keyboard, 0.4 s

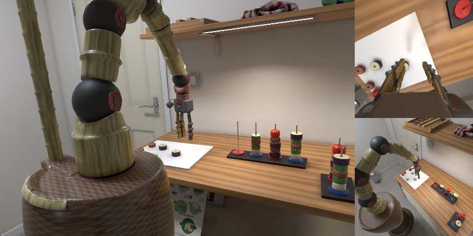R 14 364 1171, 1 100 0, 63 -1 -78, 54. Base. Camera 482, -2 23 97, 100 8 0

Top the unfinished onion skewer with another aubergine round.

> a48 f42 w12
